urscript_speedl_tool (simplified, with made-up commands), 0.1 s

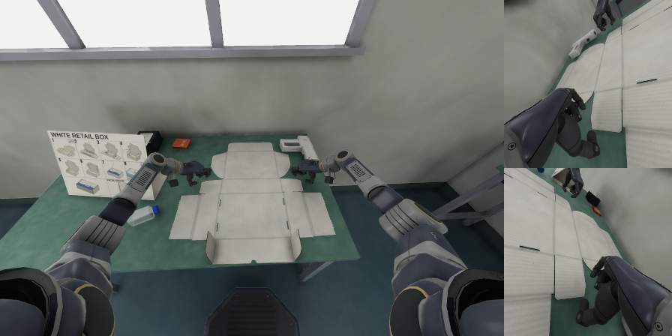R 240 659 516, -12 99 7, -86 -14 50, 29, tips 16 16 107, 16 78 107, 6 44 74, -10 40 66, -22 39 59. L -245 657 503, 12 99 8, -83 14 -54, 29, tips 16 -17 107, 16 -77 107, 6 -44 75, -10 -40 66, -22 -39 60. Base. Head 0 48. Camera 1448, 0 75 67, 100 0 0

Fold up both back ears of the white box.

right: speedl(in_tool([0.005, -0.009, 0.039, -0.02, -0.04, 0.04]), a=5)
right: rq_move(177)
right: set_thumb([0.000, 0.000, 0.000])
right: set_index([0.000, 0.000, 0.000])
right: set_middle([0.000, 0.000, 0.000])
right: set_ring([0.000, 0.000, 0.000])
right: set_little([0.000, 0.000, 0.000])
left: speedl(in_tool([0.003, 0.008, 0.042, 0.00, 0.00, 0.00]), a=5)
left: rq_move(179)
left: set_thumb([0.000, 0.000, 0.000])
left: set_index([0.000, 0.000, 0.000])
left: set_middle([0.000, 0.000, 0.000])
left: set_ring([0.000, 0.000, 0.000])
left: set_little([0.000, 0.000, 0.000])
set_base([0.000, 0.000, 0.00])
set_head([0.00, 0.00])
